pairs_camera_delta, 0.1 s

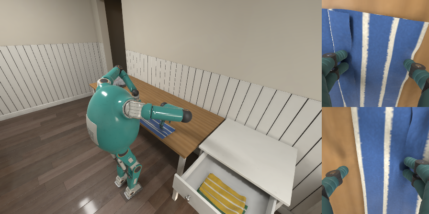R 50 177 1319, 8 78 62, -70 49 -52, 94, tips 0 -55 146, 12 55 146, -12 55 146. L -244 38 1520, 8 78 62, 70 -49 52, 95, tips 0 57 146, 12 -54 146, -12 -54 146. Base. Camera 1666, 5 -85 -52

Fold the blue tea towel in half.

R: position x=+4 y=+1 z=+3 rotation rx=+0.3 ry=+0.5 rz=-0.9 grip=-7 thumb thumb_x=+0 thumb_y=+2 thumb_z=+0 index index_x=+0 index_y=-5 index_z=+0 middle middle_x=+0 middle_y=-6 middle_z=+0 | L: position x=+0 y=+3 z=+3 rotation rx=+0.9 ry=+0.7 rz=-0.9 grip=-10 thumb thumb_x=+0 thumb_y=-4 thumb_z=+0 index index_x=+0 index_y=+6 index_z=+0 middle middle_x=+0 middle_y=+6 middle_z=+0 | base forward=+0 left=+0 turn_left=+0.0
